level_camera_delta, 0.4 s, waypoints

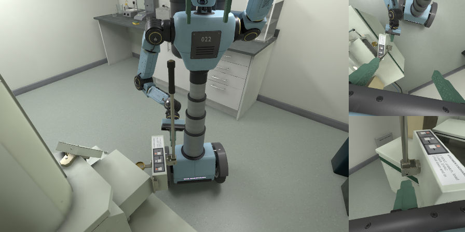R -16 662 613, 1 47 -88, -98 -18 -10, 0. L 104 131 666, 0 100 0, 100 0 9, 110. Camera 1555, -1 62 78, 100 1 0

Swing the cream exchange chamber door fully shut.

R458508510514500507501 L500500500
